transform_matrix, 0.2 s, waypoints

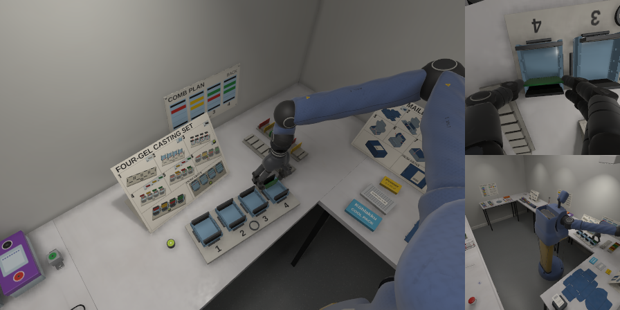R 628 -364 65, 0 -1 -100, 16 99 -1, 75, tips 0 -46 177, 15 45 178, -15 57 178. Base. Camera 196 169 1001, 51 -38 -77, -55 -83 5
matrix: -0.987 0.158 -0.004 0.628 0.158 0.987 -0.005 -0.364 0.003 -0.006 -1.000 0.065; gripper: 0.075; thumb: 0.000 -0.046 0.177; index: 0.015 0.045 0.178; middle: -0.015 0.057 0.178
base: 0.000 0.000 0.000

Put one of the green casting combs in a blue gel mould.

matrix: -0.987 0.158 -0.001 0.628 0.158 0.987 -0.010 -0.364 -0.001 -0.010 -1.000 0.065; gripper: 0.087; thumb: 0.000 -0.054 0.177; index: 0.015 0.053 0.179; middle: -0.015 0.063 0.178
